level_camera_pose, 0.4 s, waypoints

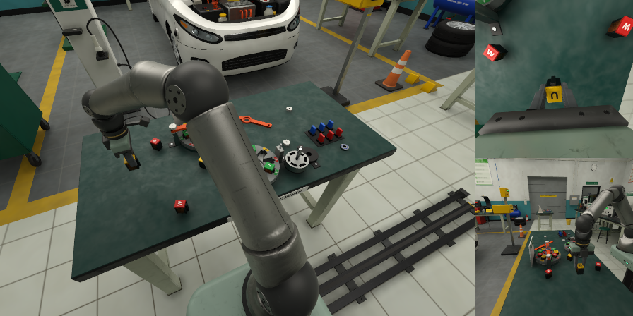R -359 540 463, -1 100 1, 39 1 -92, 29. Camera 671, 0 76 66, 100 0 0
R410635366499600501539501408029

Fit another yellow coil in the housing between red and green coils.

R447625365500600500490500401000
